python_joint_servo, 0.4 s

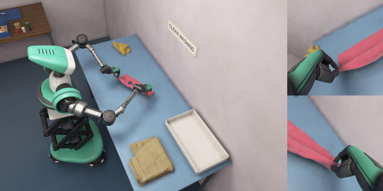R joints 78 42 -65 79 70 -51 2, 679 -165 888, 12 7 -99, 85 50 14, 0, tips 16 41 123, 16 56 124, 7 45 63, -10 43 56, -22 42 51. L joints 111 33 -110 115 52 -91 116, 521 105 888, 12 6 -99, -85 -51 -13, 0, tips 15 -41 123, 17 -54 125, 7 -45 63, -10 -43 56, -22 -42 51. Torso joints 206. Base. Camera 124 -1248 2320, 28 57 -77, 91 -42 2
right.servo_j([1.357, 0.728, -1.142, 1.371, 1.225, -0.885, 0.042])
right.gripper.move(0.000)
right.move_thumb(0.016, 0.041, 0.123)
right.move_index(0.016, 0.056, 0.124)
right.move_middle(0.007, 0.045, 0.063)
right.move_ring(-0.010, 0.043, 0.056)
right.move_little(-0.022, 0.042, 0.051)
left.servo_j([1.940, 0.573, -1.928, 2.000, 0.902, -1.596, 2.033])
left.gripper.move(0.000)
left.move_thumb(0.015, -0.041, 0.123)
left.move_index(0.017, -0.054, 0.125)
left.move_middle(0.007, -0.045, 0.063)
left.move_ring(-0.010, -0.043, 0.056)
left.move_little(-0.022, -0.042, 0.051)
torso.move(0.206)
base.move(0.000, 0.000, 0.000)

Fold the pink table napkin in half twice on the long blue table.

right.servo_j([1.296, 0.817, -1.146, 1.477, 1.222, -0.890, 0.069])
right.move_thumb(0.020, 0.069, 0.108)
right.move_index(0.022, 0.026, 0.108)
right.move_middle(0.006, 0.045, 0.063)
right.move_little(-0.021, 0.041, 0.051)
left.servo_j([1.880, 0.536, -1.925, 2.042, 0.902, -1.628, 2.115])
left.move_thumb(0.019, -0.070, 0.107)
left.move_index(0.023, -0.023, 0.107)
left.move_ring(-0.011, -0.043, 0.056)
left.move_little(-0.021, -0.041, 0.052)
